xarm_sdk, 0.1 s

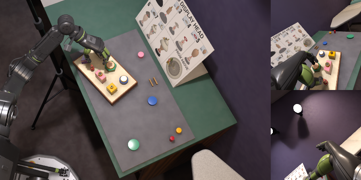R 403 -117 411, 19 98 -3, 95 -18 28, 96, tips 15 -12 123, 21 106 124, 4 106 125, -13 107 122, -28 104 102. L 310 577 141, 7 -24 -97, -100 -6 -6, 50, tips 15 -14 124, 24 -79 125, 6 -79 125, -10 -40 66, -22 -39 60. Base. Camera 511 -65 1486, -1 36 -93, 99 12 3
right.set_servo_cartesian([402.8, -117.2, 410.9, 96.9, -73.9, 162.3])
right.set_gripper_position(850)
right.move_thumb(14.9, -12.0, 123.1)
right.move_index(21.1, 105.6, 124.2)
right.move_middle(3.9, 106.3, 125.3)
right.move_ring(-12.5, 106.7, 121.6)
right.move_little(-28.1, 104.3, 102.2)
left.set_servo_cartesian([310.1, 576.6, 140.6, -176.5, -14.3, -87.2])
left.set_gripper_position(440)
left.move_thumb(15.2, -14.3, 124.2)
left.move_index(24.0, -79.0, 125.4)
left.move_middle(6.3, -79.1, 125.1)
left.move_ring(-9.7, -40.0, 66.0)
left.move_little(-21.6, -39.3, 59.6)
base.move(0.0, 0.0, 0.0)

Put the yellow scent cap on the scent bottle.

right.set_servo_cartesian([402.8, -117.2, 410.9, 96.6, -73.9, 162.6])
left.set_servo_cartesian([310.0, 576.6, 140.4, -176.5, -14.3, -87.2])
left.set_gripper_position(514)
left.move_thumb(15.1, 1.3, 124.8)
left.move_index(19.9, -96.3, 126.0)
left.move_middle(5.3, -54.7, 105.0)
left.move_ring(-9.7, -39.9, 66.1)
left.move_little(-21.5, -39.3, 59.7)
base.move(0.2, 0.1, 0.0)
